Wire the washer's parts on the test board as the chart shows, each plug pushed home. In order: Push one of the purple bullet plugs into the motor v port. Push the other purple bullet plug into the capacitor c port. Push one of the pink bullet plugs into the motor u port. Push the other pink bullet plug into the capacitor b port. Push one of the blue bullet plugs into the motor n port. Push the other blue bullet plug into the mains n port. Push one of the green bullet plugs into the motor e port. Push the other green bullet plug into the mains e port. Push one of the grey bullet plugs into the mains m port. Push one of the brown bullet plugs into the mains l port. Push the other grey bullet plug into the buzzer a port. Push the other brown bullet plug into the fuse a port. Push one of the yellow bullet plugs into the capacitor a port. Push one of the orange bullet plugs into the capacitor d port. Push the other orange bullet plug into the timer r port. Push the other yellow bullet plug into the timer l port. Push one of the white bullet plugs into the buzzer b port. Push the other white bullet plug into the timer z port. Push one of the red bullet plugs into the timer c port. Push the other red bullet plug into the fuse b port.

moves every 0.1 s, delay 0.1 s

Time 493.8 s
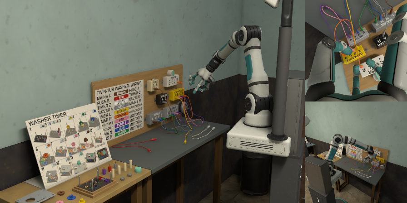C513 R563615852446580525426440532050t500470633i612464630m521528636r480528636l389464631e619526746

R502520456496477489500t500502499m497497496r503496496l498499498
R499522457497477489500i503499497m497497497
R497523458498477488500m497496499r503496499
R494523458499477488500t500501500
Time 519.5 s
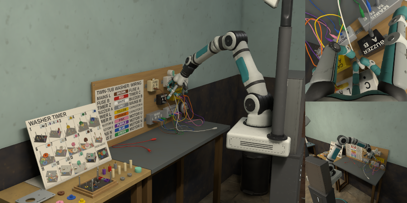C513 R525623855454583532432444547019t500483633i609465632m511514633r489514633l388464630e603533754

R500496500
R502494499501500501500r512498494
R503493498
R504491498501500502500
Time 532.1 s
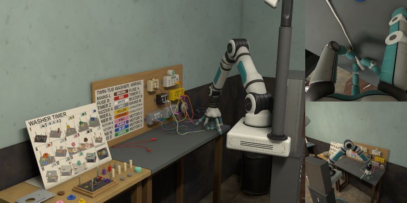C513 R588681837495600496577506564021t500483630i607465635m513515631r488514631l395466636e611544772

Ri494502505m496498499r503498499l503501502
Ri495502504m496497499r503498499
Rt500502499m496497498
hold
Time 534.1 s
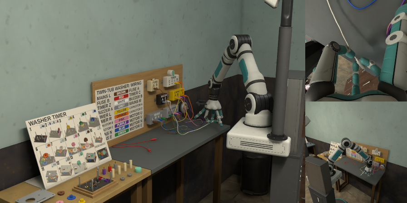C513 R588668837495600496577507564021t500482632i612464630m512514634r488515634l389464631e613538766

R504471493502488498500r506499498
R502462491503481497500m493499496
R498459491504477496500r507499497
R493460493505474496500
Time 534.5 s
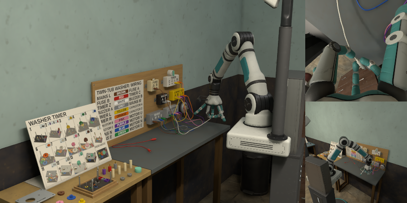C513 R589658835498600498565503576020t500483633i612464630m511514633r488515634l389464631e614533758

R490463496506472496500
R487467498507471497500m492499497r508499497
R484470499508471497500
R482473500509471498500m492499496r508498496
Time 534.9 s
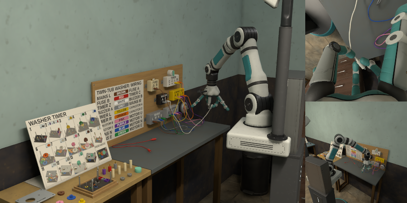C513 R584640833502600510524490597020t500483633i612464630m511514633r488515633l389464631e615526744

R480474502510471500500
R478476504510472501500r509498496
R476478506510472502500m491499496
R473479509510472503500
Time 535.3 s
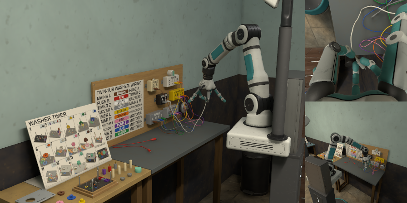C513 R574629835495597524481475595019t500483633i612464630m511514633r489514633l389464631e616523737

R471480511510473504500
R469483513510474505500r509498496
R466486516510474507500m490499496r510498496
R462489520509476508500
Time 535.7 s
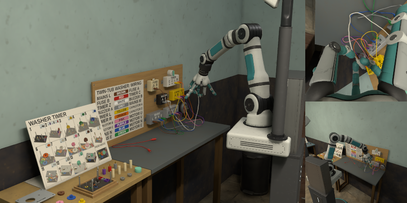C513 R560622840477592533448460575019t500483633i612464630m511514633r489514633l389464631e616523737

R460493523508479508500
R458501525507482507500
R459506526505487506500m489499496r510499495
R464510523503492504500
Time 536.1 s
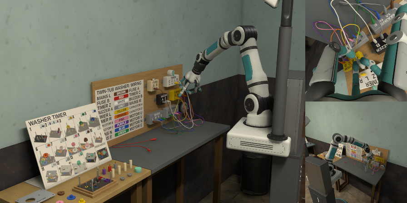C513 R544619849460586533434448554019t500483633i612464630m511514633r489514633l389464631e612526744

R472511518501496503500r511499495
R481507513m489498495
R488502508501500501500
R492499505m488499495
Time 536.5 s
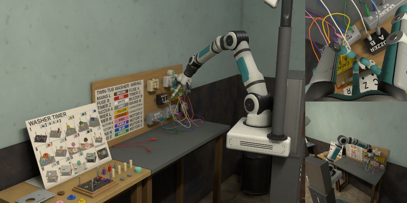C513 R530624858454583531432444548019t500483633i612464630m511514633r489514633l389464631e604533755

R494498503r511498495
R497498502r512498494
R500497501m488499494
R502495499
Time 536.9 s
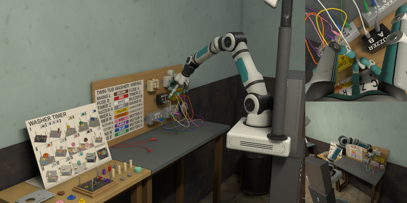C513 R528623859454583532432444547019t500483633i612464630m511514633r489514633l389464631e603534756

R502493498500500501500
R503491497501500502500r512499494
R503490497m487499494
R502489498501500501500
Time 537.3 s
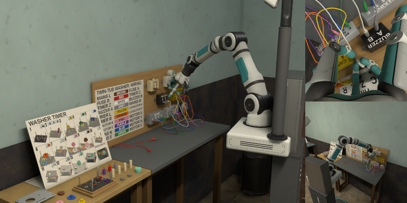C513 R529621859453582532433443547018t500483632i612464630m511514633r489514633l389464631e605533755

R502490498501500501500r513499494
R504492497
R507494496502500500500t500498502
R515494499508500495500m486499493r514499493
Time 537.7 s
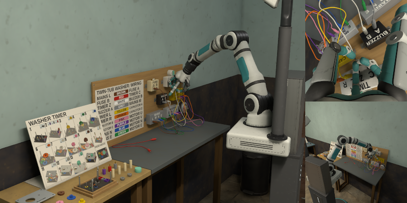C513 R530618858452581533433442547018t500484631i612464630m511514633r489514633l389464631e606532753

R520491503512500489500
R515492505507501484500t500499501
R507494507501503483500
R504498506499503488500m486499492r514499492
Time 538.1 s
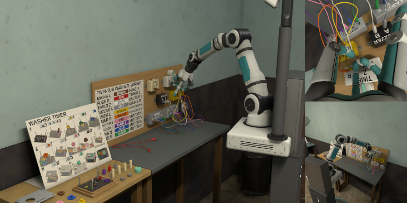C513 R536615860467584543424449541019t500482633i612464630m511514633r489514633l389464631e605531751

hold
R502499500
Rr515499492
Rt500501500
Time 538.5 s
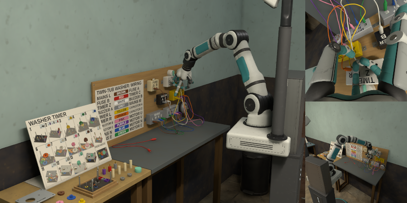C513 R537615861474587543421455543019t500482633i612464630m511514633r489514633l389464631e604531751

Rm485498492
hold
hold
R501499499r515499492
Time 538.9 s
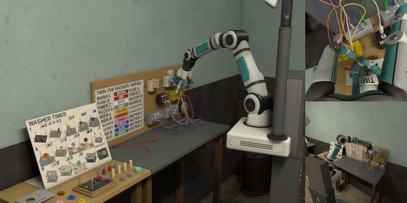C513 R537615862474587542421456543019t500483633i612464630m511514633r489514632l389464631e604531751

Rt500499500
Rm484498492r516499492
hold
hold
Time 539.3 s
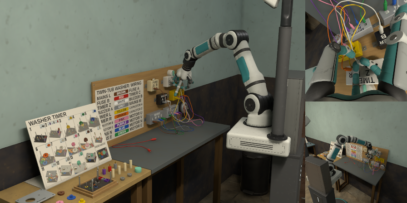C513 R537615861474587542421456543019t500483633i612464630m511514633r489514632l389464631e604531751

hold
Rr516498492
hold
Rm483498492r517498492
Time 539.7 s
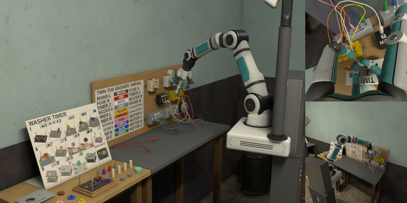C513 R537615861474587542421456543019t500483633i612464630m511514633r489514632l389464631e604531751

Rt500501500
hold
hold
hold
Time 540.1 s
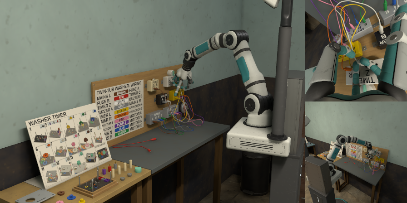C513 R537615861474587542421456543019t500483633i612464630m511514633r489514633l389464631e604531751

Rm483497491
hold
R499498500500499500500
R495496501r518498491
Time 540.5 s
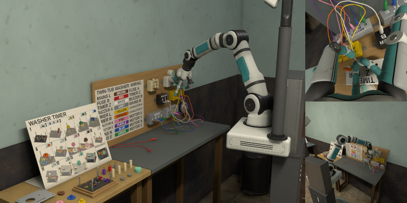C513 R537615861474587542421456542019t500483633i612464630m511514633r489514633l389464631e604531751

R493496503500499499500m482497490
R493497504
R494498503500499502500t500500499
R496497502502499506500r518498491
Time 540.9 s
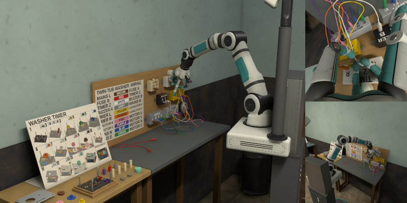C513 R534614863474587542420456542018t500483633i612464630m511514633r489514633l389464631e603533753

R496496502504499509500
R495497502505498512500
R496497502504498510500
R498496502t500500501m481501492r519502493
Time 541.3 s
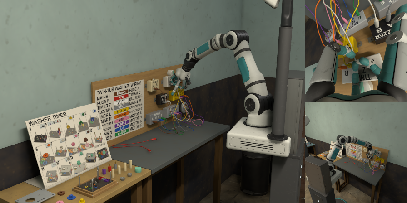C513 R532614864461580545427443537016t500483631i612464630m511511631r489511631l389464631e605531752

hold
Rm481502492r519503493
Rt500499502m481503492
Rr519504493
R496496501502499504500m480504492
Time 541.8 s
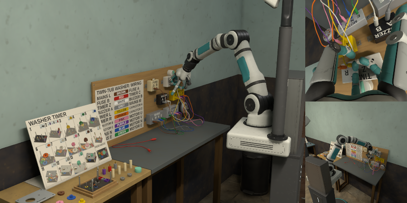C513 R532614864460580545427443537016t500483632i612464630m511511632r489511632l389464631e605531752

R494497502504498509500r519505493
R494497503505498511500m480505493
R494496504505499511500r520507494
R494496505504500507500m480506494r520508495
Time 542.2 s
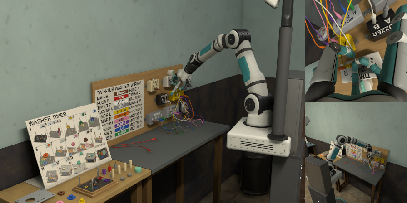C513 R531614864450573547433433533015t500483633i612464630m511511631r489510630l388464630e607531751

R494496505502500503500m480507494r520509496
R495496504m479507494
R495497504m479508495r521510496
R495498504m479509495
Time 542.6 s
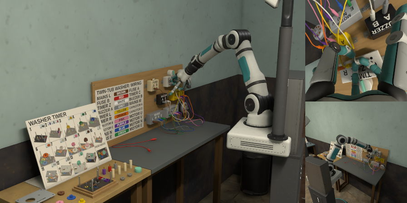C513 R530614865447570548436430532016t500483633i612464630m511511630r489511630l388464630e607531752

Rm479509496r521511497
Rm479510496r522512497
Rm478511496
Rm478511497r522513498
Rt500499500m478512497r522514498l498499498
Rm478513497
R496499503t500496500m480516497r521518498
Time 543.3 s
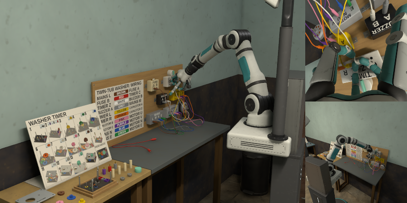C513 R530614865447569549436429531016t500483633i612464630m511511631r489511631l388464630e607531752

R498500501t500492499m482521497r518522497l500500499
R499501500t500488499m485525497r515526497
R499500500m487524497r513526497l499500499
R499498500t500496500m489522497r512523498l496499496
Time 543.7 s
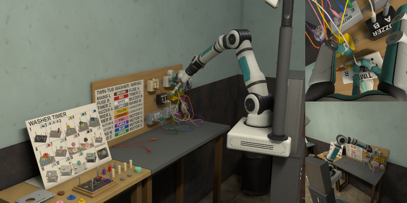C513 R532616864447570549436430532035t500472632i612464630m511521631r488522631l390464632e608530752

R499496500m488519498r513520498l496499496
R499495500t500501501m490515499r511515499
R499495500m491512499l497499497
R499495500m491510500r510510499l498499498
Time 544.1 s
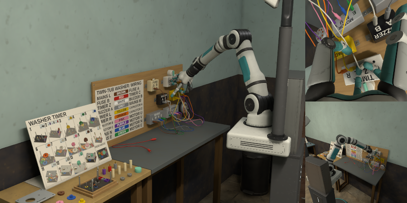C513 R533617864447570549437430532047t500471633i612464630m511530631r488531631l389464631e608530751

R499494499m492509501r510508500
R500494498m492507501r509507500l498499498
R502493497m493505501r509505500
R506491494500500502500m493503500r509503499
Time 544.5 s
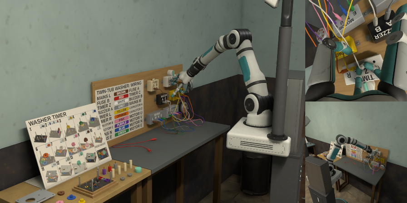C513 R533617863447570549436430532050t500471633i612464630m511533633r488533633l388464630e608530750

R511490490497500504500m494501499r508501498
R517489486494500505500m494499498r508498497
R521490483492500506500t500497500m498500500r504499499
R523493482492500503500t500500499m510496503r489495503
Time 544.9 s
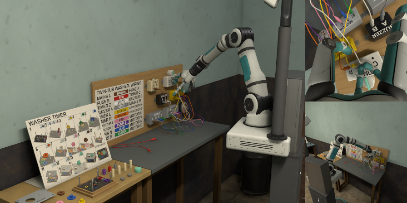C513 R537614860444569545440428535050t500471633i612464630m508534634r493535633l387463629e611528748

R527494480493500497500t500501500m512495503r487495503
R526494472494501493500t500502500m509495501r490496502
R522495463494504492500r495498500
R515499455493508491500t500497501r499498500
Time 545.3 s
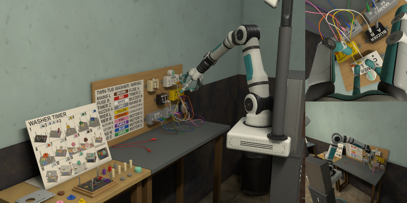C513 R548612851446575538439434543049t500471633i612464630m519529636r481529636l387463629e617524740

R509503449492512491500i500500499l501500501
R502507449491514491500t500499500i501500499m499498497r502498497l501500500
R496509453492515492500t500503499m498496496r502497496
R492511456492516492500t500503499i503499497r502497497l499500499
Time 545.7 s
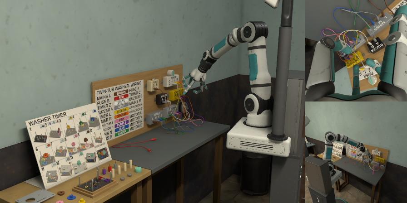C513 R553614827464586537441449562048t500469633i610465632m519527635r481527634l389464631e622520722

R488512457491517493500m498497499r502497499
R484514458491518494500m498497500r502497500
R480516459491520495500
R477518459490521496500m499499500
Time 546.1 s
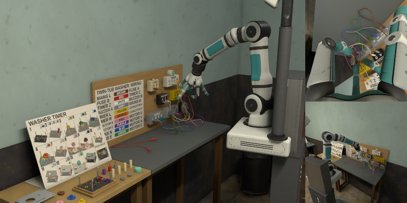C513 R547620808483593533455463581041t500472632i610464632m517523633r483523633l389464631e620519720

R474520460490521497500t500501500i503499497l497499497
R473522462490522498500
R471523465490522499500
R469523467490522500500
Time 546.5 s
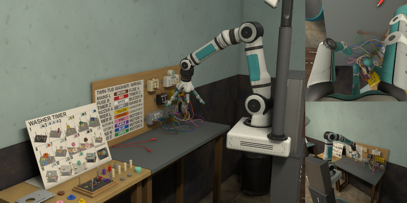C513 R536629791496597523483477596039t500473632i611464631m516522633r484522633l389464631e610521725

R468525470490522500500i503499497
R467526473491522501500
R465528478491521502500
R463530482491521503500
